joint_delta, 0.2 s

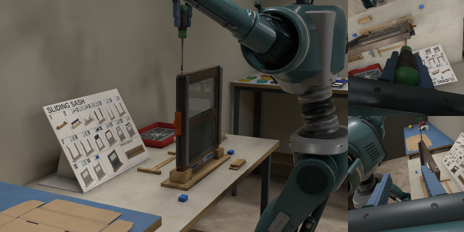R joints 123 106 -107 116 164 -85 -71, 277 -297 483, -2 98 -22, 100 2 -1, 56. L joints 127 36 -87 102 125 -107 -137, 365 131 525, 0 1 -100, 48 88 1, 29. Torso joints 427. Base. Camera -308 1478 558, 45 -87 -21, -89 -46 0

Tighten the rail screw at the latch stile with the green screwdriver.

R500500500501500500500500 L527499475488519507663471 B500500500
